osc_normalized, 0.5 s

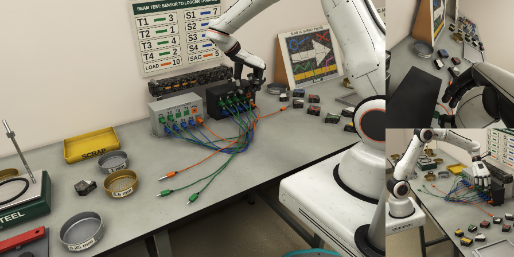R 645 -61 124, 5 -1 -100, -19 -98 0, 24, tips 21 42 178, 34 88 178, 9 87 178, -14 57 93, -30 55 84. Base. Camera -204 583 539, 80 -35 -49, -44 -89 -9

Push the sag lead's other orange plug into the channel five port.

[-0.098, -0.193, -0.018, 0.009, 0.001, -0.542, 0.71, 0.000, 0.009, -0.004, 0.000, 0.000, 0.000, 0.000, 0.000, 0.000, 0.000, 0.000, 0.000, 0.000, 0.000, 0.000, 0.000, 0.000, 0.000]
